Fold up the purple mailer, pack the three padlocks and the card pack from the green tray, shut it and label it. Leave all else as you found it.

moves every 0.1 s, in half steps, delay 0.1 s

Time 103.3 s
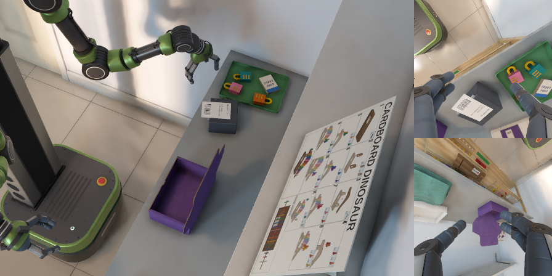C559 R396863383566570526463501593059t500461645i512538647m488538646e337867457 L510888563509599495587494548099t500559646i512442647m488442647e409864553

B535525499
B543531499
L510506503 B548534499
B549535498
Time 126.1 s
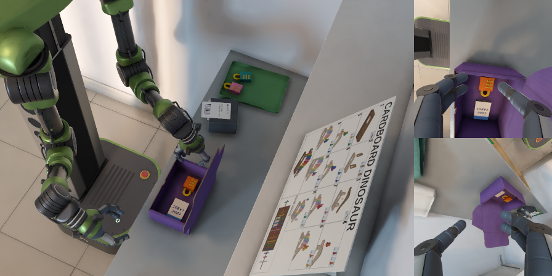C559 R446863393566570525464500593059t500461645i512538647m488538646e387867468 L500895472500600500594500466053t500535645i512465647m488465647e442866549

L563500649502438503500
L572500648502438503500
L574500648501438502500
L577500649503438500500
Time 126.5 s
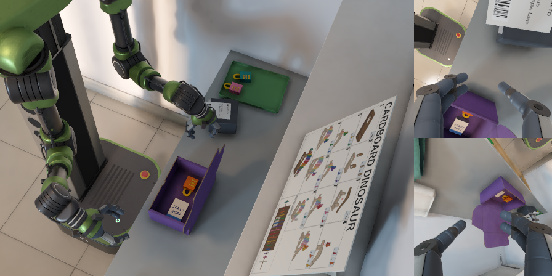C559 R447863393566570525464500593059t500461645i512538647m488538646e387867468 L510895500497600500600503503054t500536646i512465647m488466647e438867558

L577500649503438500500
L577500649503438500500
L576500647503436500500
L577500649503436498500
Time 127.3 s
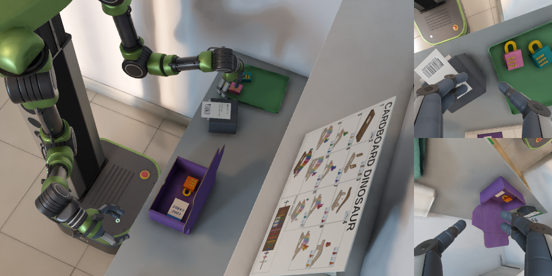C559 R447863393566570525464500593059t500461645i512538647m488538646e387867468 L540895556497600497565504576054t500536646i512465647m488466647e452866559

L574504641505436497500
L568514629505436497500
L551534599506436498500
L530562559505436497500
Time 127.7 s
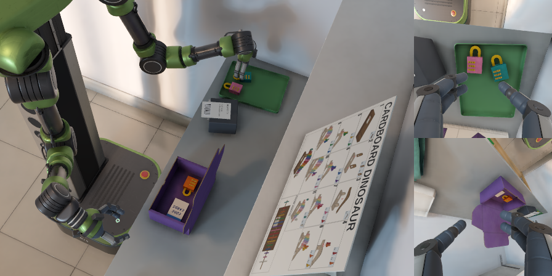C559 R447863393566571525464501593059t500461645i512538647m488538646e387867468 L551896577498600498535503594054t500536646i512465647m488466647e463863562

L513566528505448497500
L503542510503470498500
L501514502
hold
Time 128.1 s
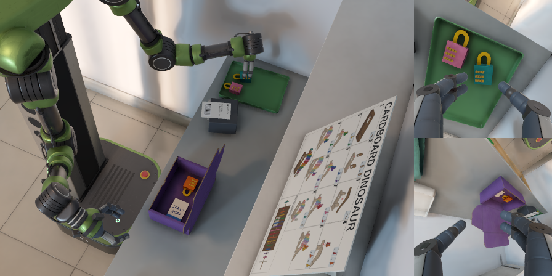C559 R447863393566571525464501593059t500461645i512538647m488538646e387867468 L556906585500600499503501600054t500536646i512465647m488466647e469861564

hold
hold
L500522500500498500500
L500544500
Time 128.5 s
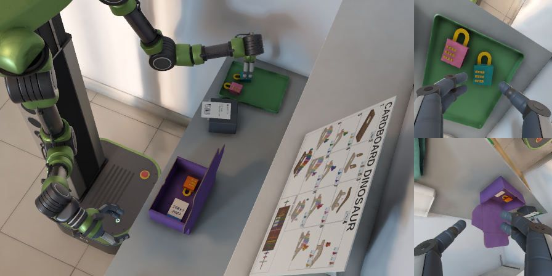C559 R447863393566571525464501593059t500461645i512538647m488538646e387867468 L556906585500600500503500600054t500536646i512465647m488466647e469861564

L500554500500496500500
L498550501
L498540501
L497528500
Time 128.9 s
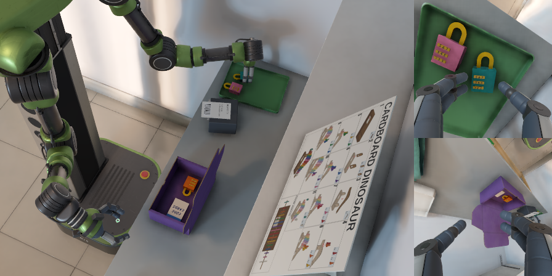C559 R447863393566571525464501593059t500461645i512538647m488538646e387867468 L556915585500600500501500600054t500536646i512465647m488466647e470861564

L497516500
hold
Lt500495500i500504500m500505500
Lt500488500i500512500m500512500
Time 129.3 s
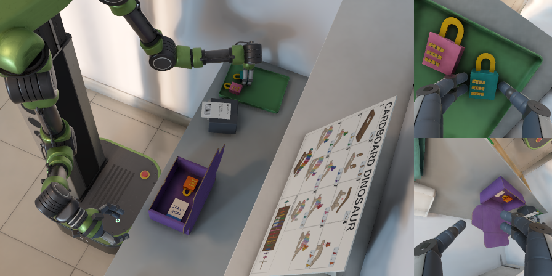C559 R446863393566571525464501593059t500461645i512538647m488538646e387867468 L556918585500600500501500600054t500536646i512465647m488466647e470861564

Lt500488500i500512500m500512500
Lt500496499i500503499m500503499
Lt500489496i500506498m500508497
Lt500480493i500512496m500514495
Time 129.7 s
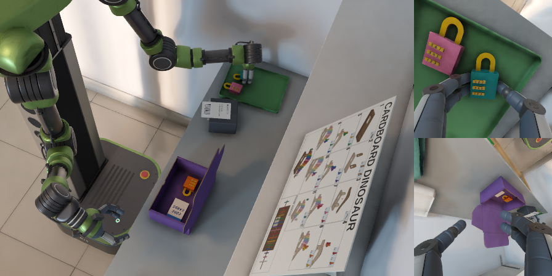C559 R446863393566571525464500593059t500461645i512538647m488538646e387867468 L556918585500600500501500600040t500530646i512473647m488473647e470861564

Lt500479493i500515496m500517496
Lt500479493i500516496m500517495
hold
hold
L498462501500520500500t500480494
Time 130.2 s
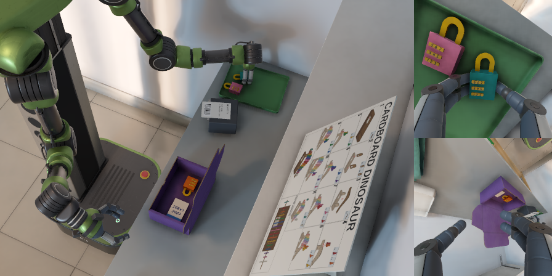C559 R447863393566571525464501593059t500461645i512538647m488538646e387867468 L556918585500600500501500600036t500527644i512473646m488474646e470861564

L498420501500540500500
L498388501498554501500
L493386497498558501500
L486398483498558501500
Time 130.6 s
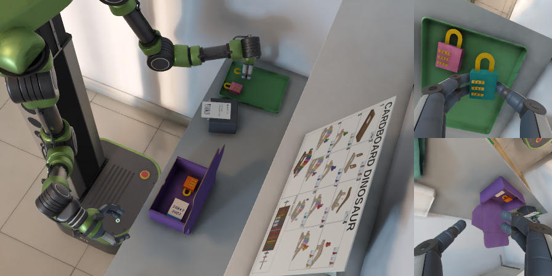C559 R447863393566571525464501593059t500461645i512538647m488538646e387867468 L556907585500600499520501598036t500527644i512473646m488473646e467862564

L478416462498558501500
L461446425498556501500
L442474391498556501500
L430492371498558501500
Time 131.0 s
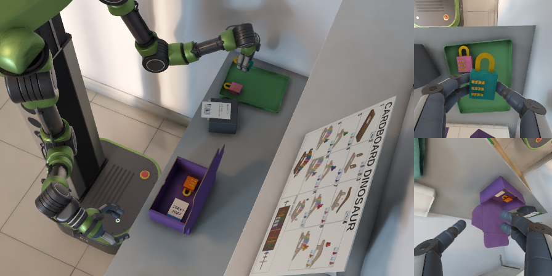C559 R447863393566571525464501593059t500461645i512538647m488538646e387867468 L553892579499600499554502584036t500527644i512473646m488473646e462863563

L425498364498558501500
L424500363498556501500
L424500360498556501500
L425500362497556500500
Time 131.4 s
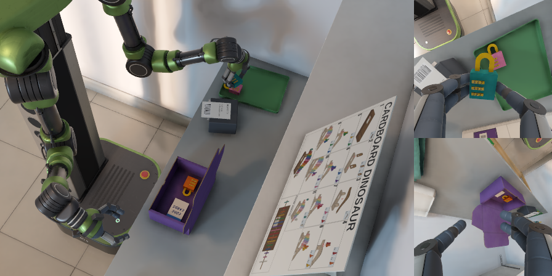C559 R446863393566571525464501593059t500461645i512538647m488538646e387867468 L540891555498600499580502560036t500527644i512473646m488473646e448866559

L425502362497556500500
L424502363497556500500
L424502360498558501500
L424500360497558500500
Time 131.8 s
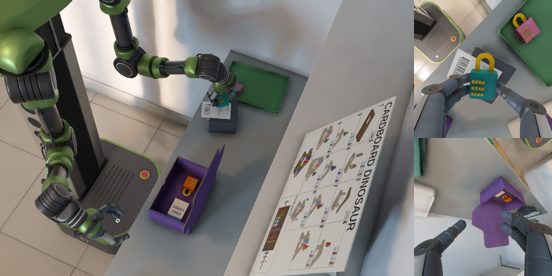C559 R447863393566571525464500593059t500461645i512538647m488538646e387867468 L524891526498600500597501524036t500527644i512473646m488473646e438867560

L424500360497556500500
L425500362497556500500
L425500362497556500500
L429502359497556500500
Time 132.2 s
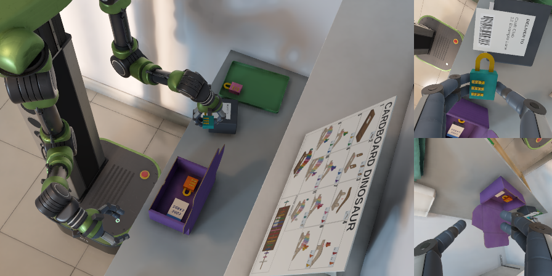C559 R447863393566571525464500593059t500461645i512538647m488538646e387867468 L511891501499600501599501488036t500527644i512473646m488473646e438867559

L430502358497552500500
L440500354497536500500
L446500352
L453500349
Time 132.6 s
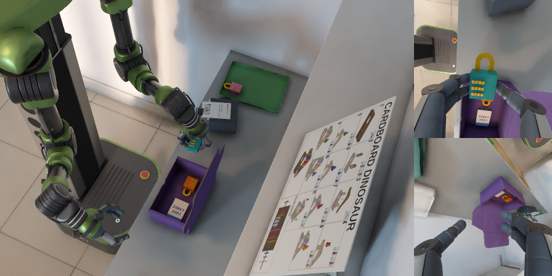C559 R446863393566571525464501593059t500461645i512538647m488538646e387867468 L499891476501600501592500461036t500527644i512473646m488473646e442866549

L457500347
L461498346
L462500350
L466510367
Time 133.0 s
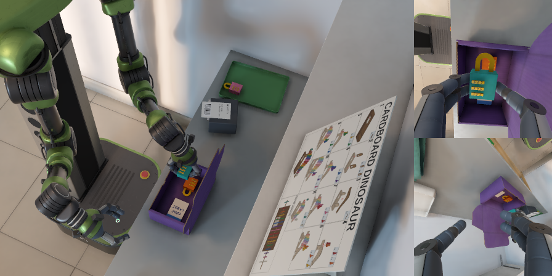C559 R447863393566571525464500593059t500461645i512538647m488538646e387867468 L492891451500600501592500460036t500527644i512473646m488473646e446862534

L472528392
L482552434
L491574467
L499590491
